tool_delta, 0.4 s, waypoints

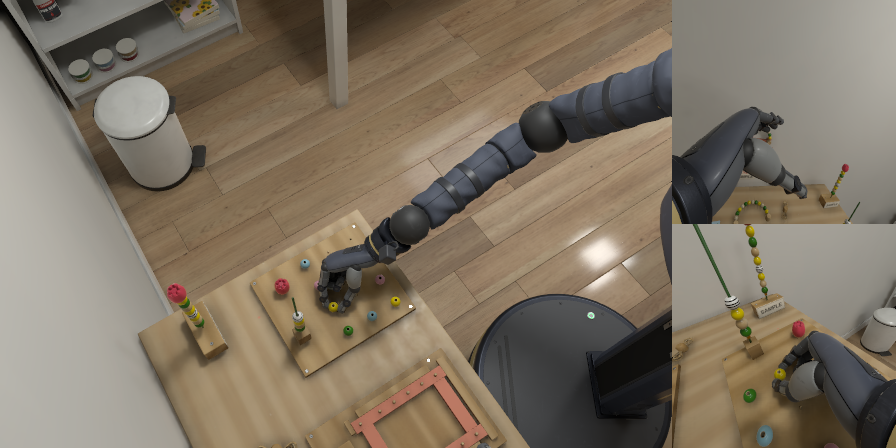R -38 1136 385, -21 73 -65, -95 0 31, 7, tips 15 30 125, 15 60 126, 7 44 69, -10 41 62, -22 40 56. L 116 744 39, -75 38 55, 67 42 61, 96, tips 15 12 123, 21 -106 124, 4 -106 125, -13 -107 122, -28 -104 102. Base. Camera 1154, -3 90 44, 100 3 0

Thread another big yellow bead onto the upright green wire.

R548502457500500500493t500507499i501493498m500500499r500500500l500500500 L500500500 B500500500
